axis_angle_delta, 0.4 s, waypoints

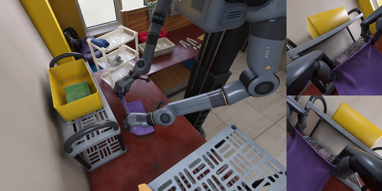R 465 -39 109, 39 14 -91, 88 21 42, 0, tips 15 38 124, 24 52 125, 6 51 124, -13 48 121. L 466 161 110, 35 -25 -90, -87 26 -41, 0, tips 16 -36 124, 24 -51 125, 6 -50 125, -13 -48 121. Base. Camera 500 534 743, -19 -63 -75, -94 33 -3

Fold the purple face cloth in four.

right position: -0.5 0.1 -0.3; rotation: -0.02 -0.97 0.23 1.1; thumb: 0.5 2.1 -0.8; index: -0.1 -1.5 -0.6; middle: 0.0 -0.6 -0.2; ring: 0.0 0.1 0.0
left position: -0.6 0.1 -0.4; rotation: -0.40 -0.90 -0.19 1.4; thumb: 0.3 -2.3 -0.9; index: -0.1 1.3 -0.5; middle: 0.0 0.7 -0.4; ring: 0.0 0.0 0.0
base: 0.0 0.0 0.0
